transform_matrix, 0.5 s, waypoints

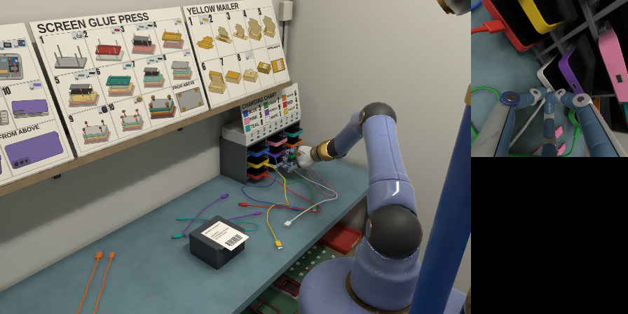R 625 -432 41, 85 1 -53, 25 -89 38, 3, tips 0 -14 145, 2 0 140, -11 5 146. Base. Camera -130 734 759, 59 -67 -45, -75 -66 0
matrix: 0.468 0.248 0.848 0.625 0.455 -0.890 0.009 -0.432 0.757 0.382 -0.530 0.041; gripper: 0.003; thumb: 0.000 -0.014 0.145; index: 0.002 0.000 0.140; middle: -0.011 0.005 0.146
base: 0.000 0.000 0.000

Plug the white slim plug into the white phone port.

matrix: 0.465 0.248 0.850 0.624 0.456 -0.890 0.010 -0.432 0.759 0.383 -0.526 0.042; gripper: 0.009; thumb: 0.000 -0.017 0.145; index: 0.005 0.003 0.139; middle: -0.015 0.007 0.145
